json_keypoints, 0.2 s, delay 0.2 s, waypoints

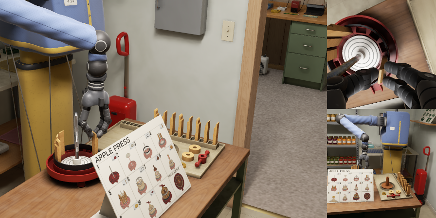R 659 -369 164, 1 -7 -100, 22 97 -7, 7, tips 0 -17 176, 15 14 176, -15 13 177. Camera 1908 -1497 948, -58 72 -37, 77 64 5
{"arm": {"points": [657.6, -360.6, 283.3, 655.9, -382.6, 164.6, 662.0, -355.9, 162.7], "thumb": [0.0, -16.5, 175.9], "index": [15.2, 13.8, 175.9], "middle": [-15.2, 13.1, 176.9]}}

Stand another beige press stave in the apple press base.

{"arm": {"points": [656.9, -360.7, 290.9, 654.7, -384.9, 172.4, 661.7, -354.1, 170.2], "thumb": [0.0, -17.9, 175.6], "index": [15.2, 18.7, 177.7], "middle": [-15.2, 15.3, 177.1]}}
